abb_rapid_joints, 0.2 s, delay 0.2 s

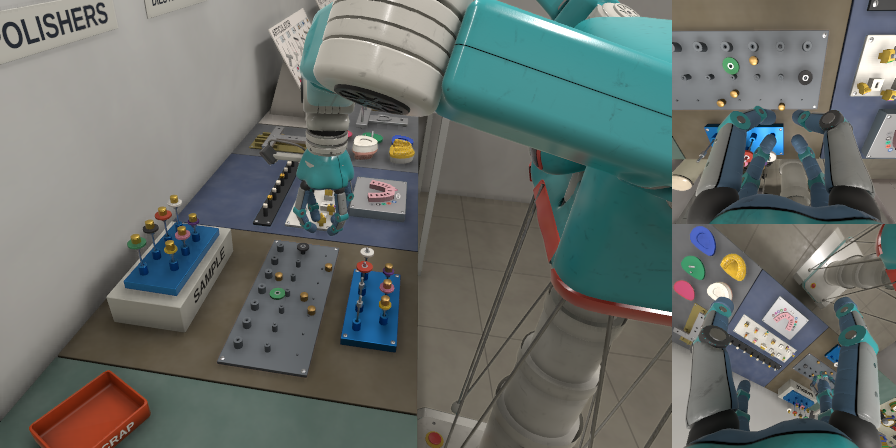R joints 113 73 -75 115 123 -97 -21, 355 -224 1182, 0 0 -100, 0 100 0, 126, tips 0 -73 123, 72 0 123, 0 72 123, -72 0 123. L joints 104 38 -102 96 -73 65 32, 454 95 950, 0 0 -100, 78 -63 0, 30, tips 0 21 123, 21 0 123, 0 -22 123, -22 0 123. Torso joints 454. Camera 293 676 1341, 20 -81 -55, -96 -26 4
T_ROB_R: MoveAbsJ [112.6,72.6,-75.3,115.1,123.3,-97.0,-21.0], vmax, fine, tool0;
T_ROB_R: g_MoveTo 126.1;
T_ROB_R: Set_thumb [0.0,-72.5,123.2];
T_ROB_R: Set_index [72.4,0.0,123.3];
T_ROB_R: Set_middle [0.0,72.4,123.3];
T_ROB_R: Set_ring [-72.4,0.0,123.3];
T_ROB_L: MoveAbsJ [104.2,38.2,-102.4,95.7,-73.4,64.9,32.4], vmax, fine, tool0;
T_ROB_L: g_MoveTo 29.9;
T_ROB_L: Set_thumb [0.0,21.5,123.4];
T_ROB_L: Set_index [21.1,0.0,123.1];
T_ROB_L: Set_middle [0.0,-21.8,123.5];
T_ROB_L: Set_ring [-21.5,0.0,123.2];
Set_torso [453.6];

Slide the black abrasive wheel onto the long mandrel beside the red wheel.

T_ROB_R: MoveAbsJ [112.6,72.5,-75.3,115.1,123.3,-97.0,-21.0], vmax, fine, tool0;
T_ROB_L: MoveAbsJ [99.0,28.8,-102.2,79.6,-73.6,65.1,25.8], vmax, fine, tool0;
T_ROB_L: g_MoveTo 29.7;
T_ROB_L: Set_thumb [0.0,20.9,123.3];
T_ROB_L: Set_index [21.0,0.0,123.1];
T_ROB_L: Set_middle [0.0,-21.2,123.4];
T_ROB_L: Set_ring [-21.0,0.0,123.1];
